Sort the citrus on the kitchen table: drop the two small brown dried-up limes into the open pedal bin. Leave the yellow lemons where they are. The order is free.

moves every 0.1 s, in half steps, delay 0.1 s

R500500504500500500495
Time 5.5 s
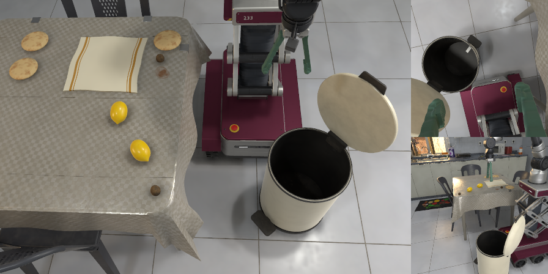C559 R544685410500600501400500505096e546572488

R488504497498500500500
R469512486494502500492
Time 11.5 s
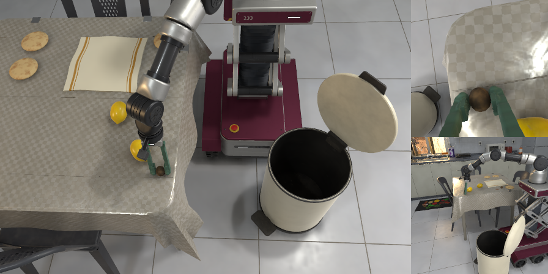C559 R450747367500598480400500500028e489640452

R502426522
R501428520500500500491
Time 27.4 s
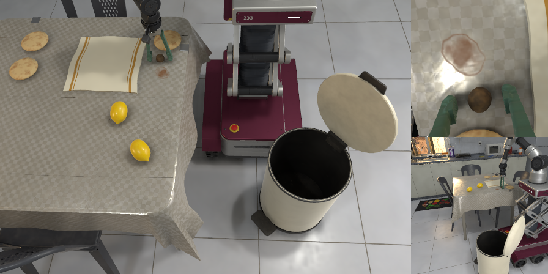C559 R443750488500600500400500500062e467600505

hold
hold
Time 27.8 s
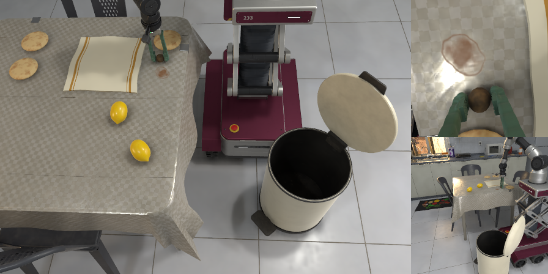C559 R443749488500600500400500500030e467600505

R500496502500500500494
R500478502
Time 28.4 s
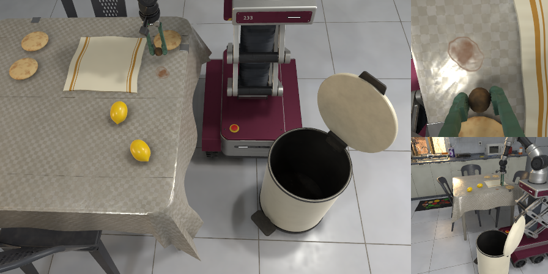C559 R443738488499600500400499500029e472593508

R500458502
R498478502
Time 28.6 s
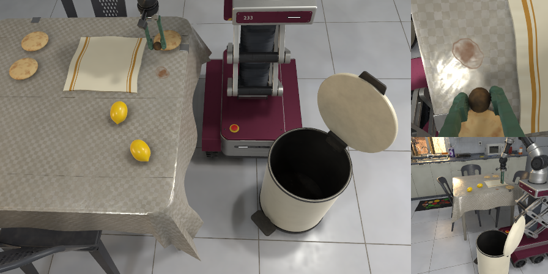C559 R443732488500600500400500500029e478587510

hold
hold
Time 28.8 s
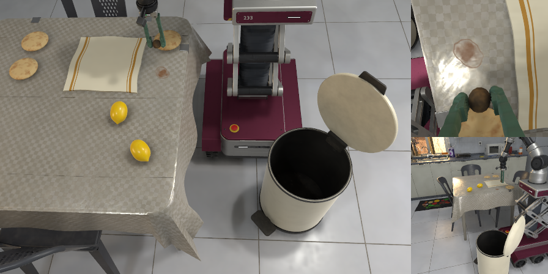C559 R443731488500600500400500500029e478586511

R500500504
hold
hold
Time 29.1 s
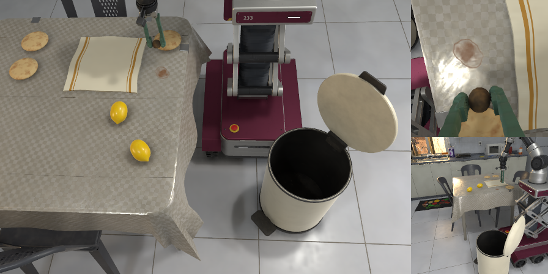C559 R443731488500600500400500500029e478586511

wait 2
R500500504
hold
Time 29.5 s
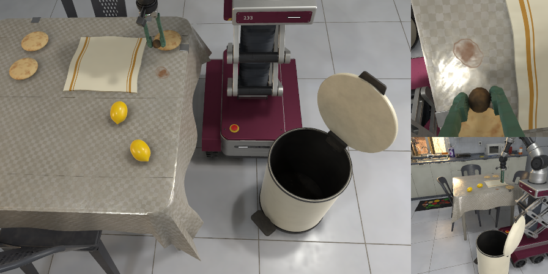C559 R443731488500600500400500500029e478586511

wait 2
R515494489
R536488473
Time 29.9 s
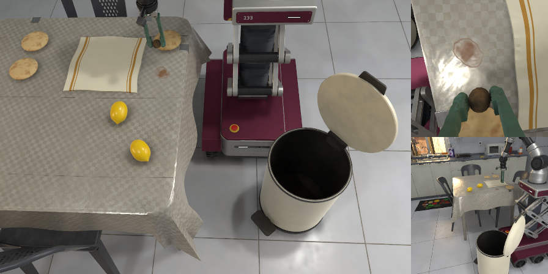C559 R443731488500600500400500500029e479586510

R559480456
R574476444
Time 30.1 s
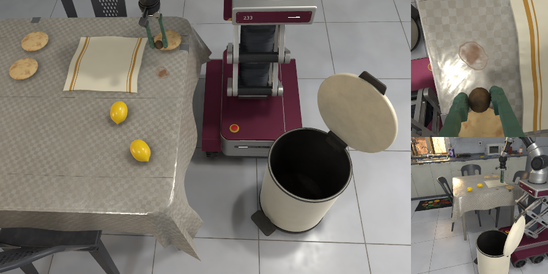C559 R448729484500600500400500500029e483584507

R582476440
R584476438
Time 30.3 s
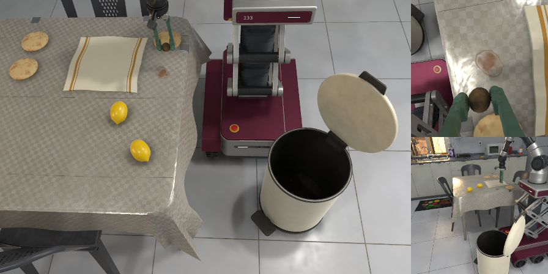C559 R456727477499600501400499500029e490581502

R586478437
R586482439
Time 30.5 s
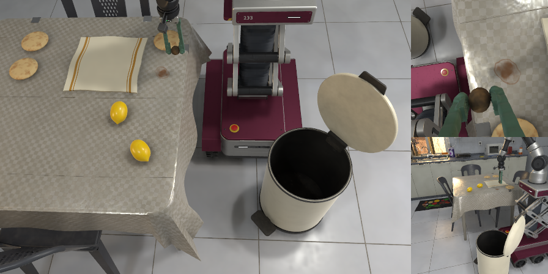C559 R463725472499600501400499500029e494579500

R588486439
R588488439
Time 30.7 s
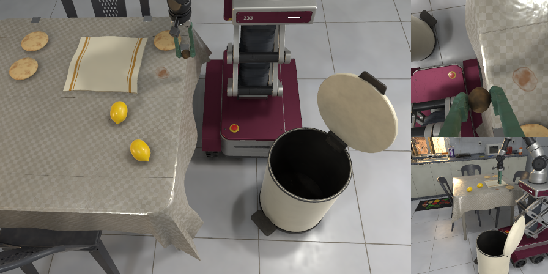C559 R475722463499600501400499500029e504577494

R590492439
R588496439498500498500
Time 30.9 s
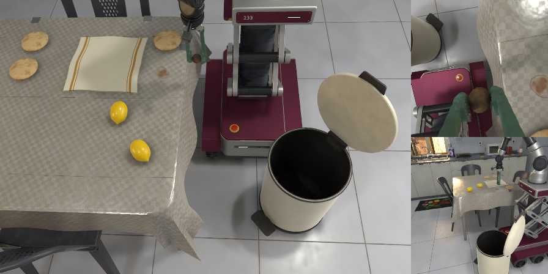C559 R485721456499600501400499500029e510576490

R588498439e558518438
R590502441e560522437
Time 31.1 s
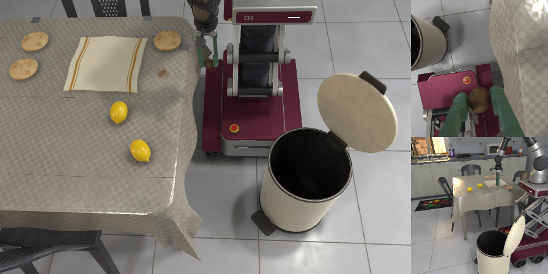C559 R495721449499600500400499500029e517576486

R592506441e555526436
R590510443
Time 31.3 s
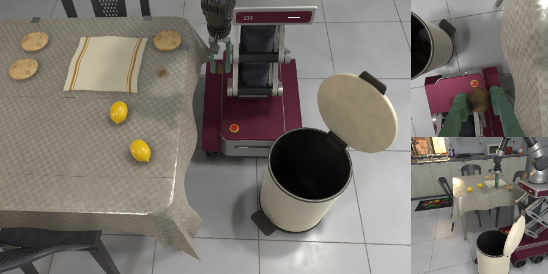C559 R505722442499600500400499500029e524577482

R590516445
R588522447
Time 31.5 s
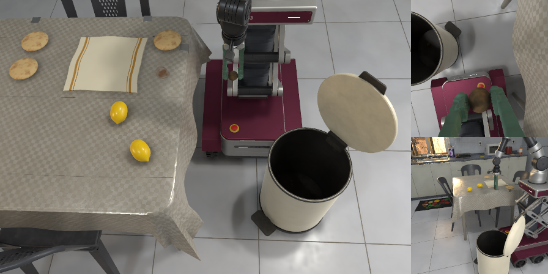C559 R512723437499600501400499500029e527578480

R588528449
R589534451
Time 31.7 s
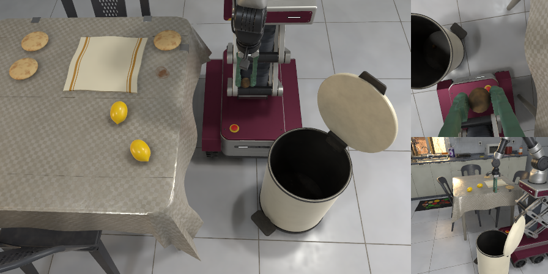C559 R525726430499600501400499500029e536582472

R587540453
R587546453
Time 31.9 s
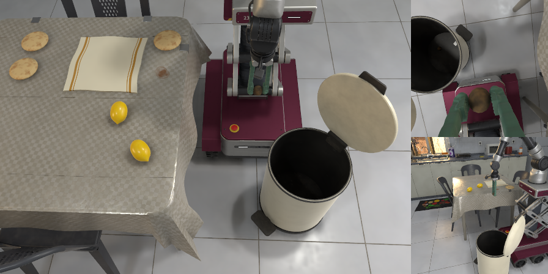C559 R534730424499600501400499500029e542586467

R583554458
R579560462
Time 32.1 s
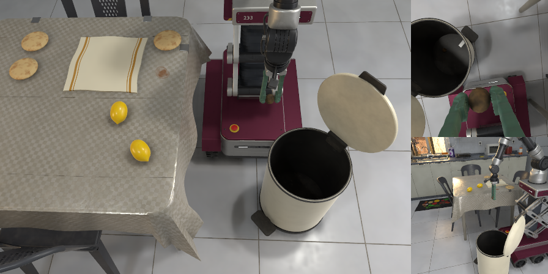C559 R542734420499600501400499500029e546589464

R574564466
R572570471
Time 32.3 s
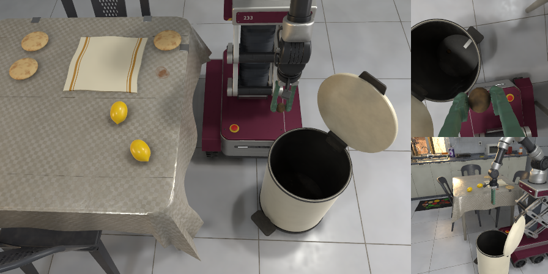C559 R552743415499600501400499500029e555599456

R568578473
R562584477
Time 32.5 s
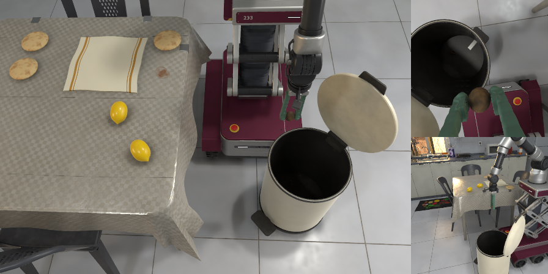C559 R560751411499600501400499500029e561607452

R557588482
R553592486
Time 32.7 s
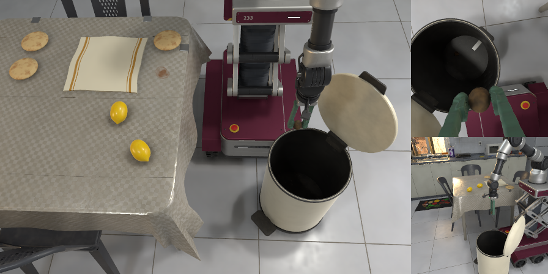C559 R567761409499600501400499500029e566616448

R545594489
R540594493498500498500
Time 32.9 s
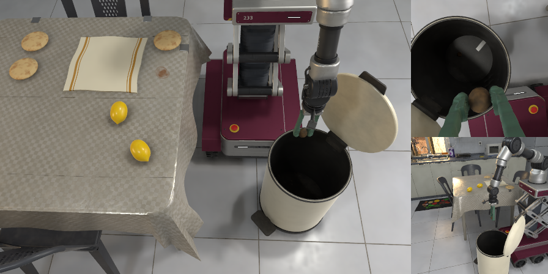C559 R573772407499600501400499500029e570626444

R534598495
R530602498
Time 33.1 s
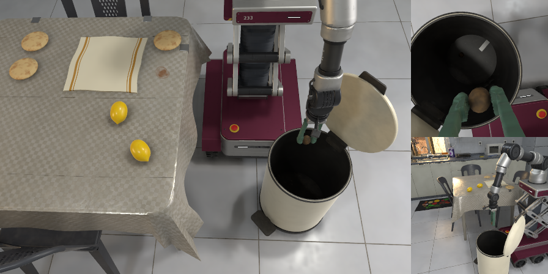C559 R576780406499600501400499500029e571631443

R524604500
R520602505
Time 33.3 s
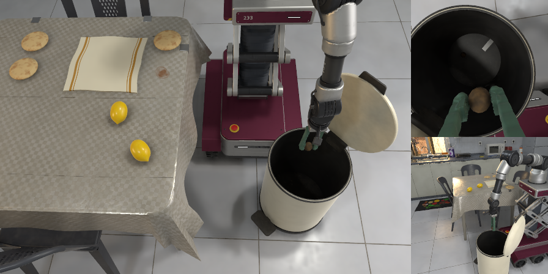C559 R579791406500600501400500500029e574642441

R515594507
R511584507
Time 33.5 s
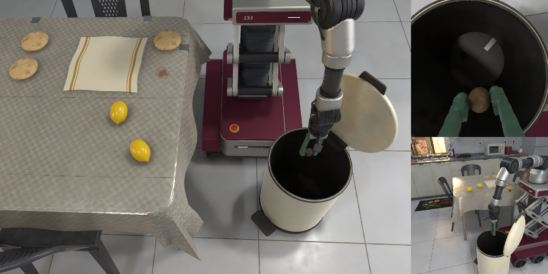C559 R582803406500600501400500500029e576654440

R504562506
R502540506
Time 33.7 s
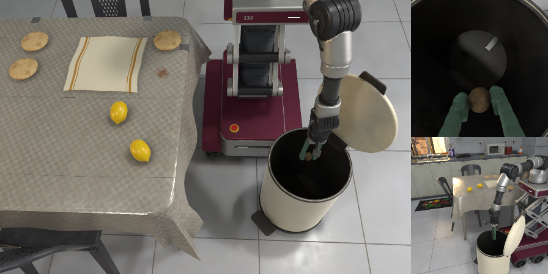C559 R583813407499600501400499500029e577663440

R500518504
hold
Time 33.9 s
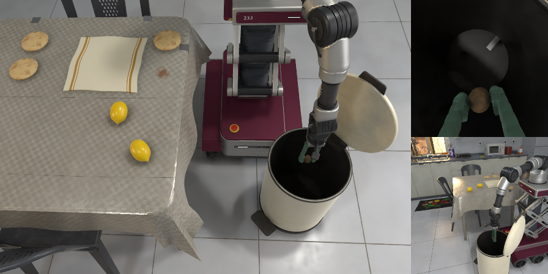C559 R583818407500600500400500500029e577669441

hold
hold
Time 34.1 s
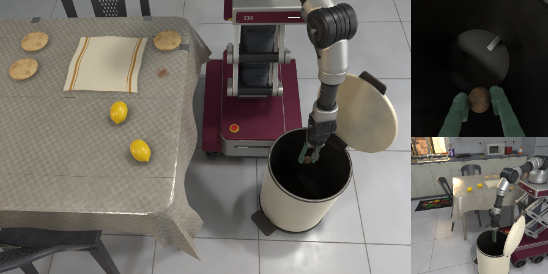C559 R583819407500600500400500500029e577669441

R500498502
R500498502500500500540
R500498502500500500540
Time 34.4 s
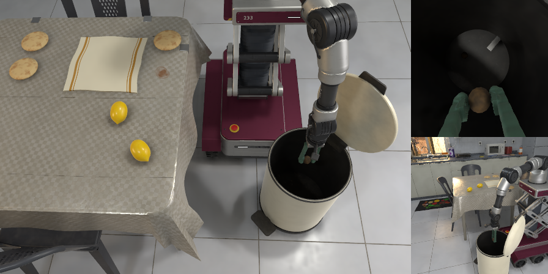C559 R583819407500600500400500500030e577669441

R500498502500500500540
R500498504500500500540
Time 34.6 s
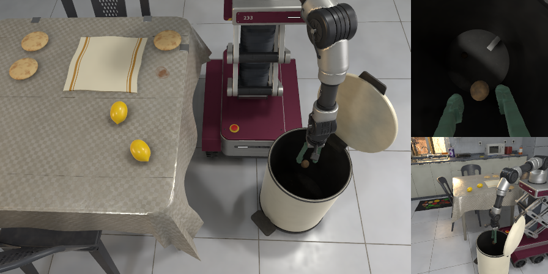C559 R583819407500600500400500500059e577669441

R498498504498500500527
hold
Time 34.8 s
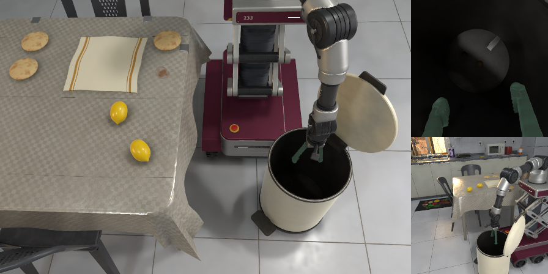C559 R583819407500600500400500500094e577669441

R500494502500500500500
R498476500
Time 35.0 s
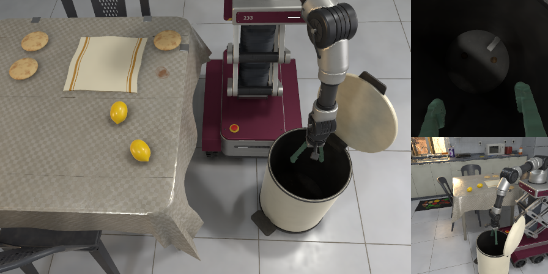C559 R583818407500600500400500500096e577669441

R494452498
R492424495
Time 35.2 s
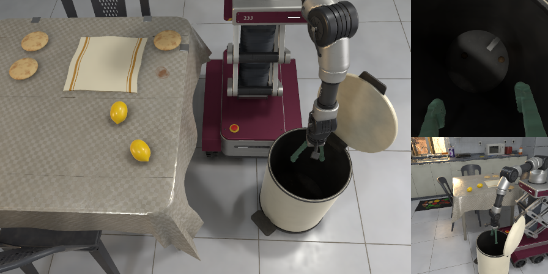C559 R583814407500600499400500500096e576664440

R489404493
R487394493
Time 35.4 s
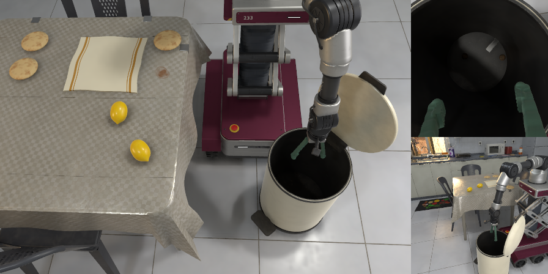C559 R582804406500600499400500500096e575654440

R485392493
R488400495
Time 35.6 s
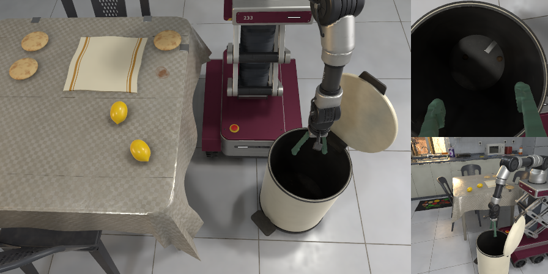C559 R580792405500600499400500500096e574643441

R490410495
R492432497
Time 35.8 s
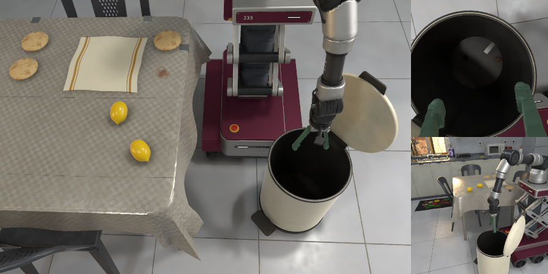C559 R579784404500600499400500500096e573638442

R494458498
R498480500
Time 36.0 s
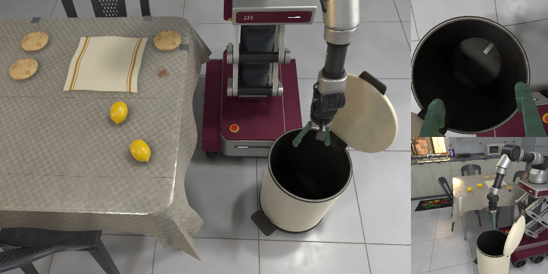C559 R578777403500600499400500500096e572631444

R500492502
hold
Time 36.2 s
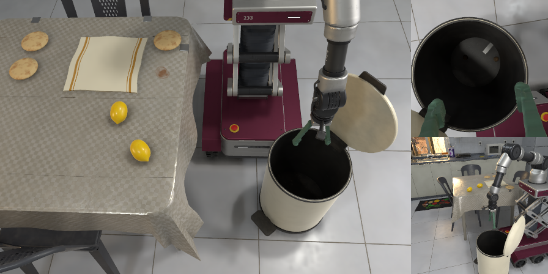C559 R578776403500600500400500500096e572629444

hold
hold
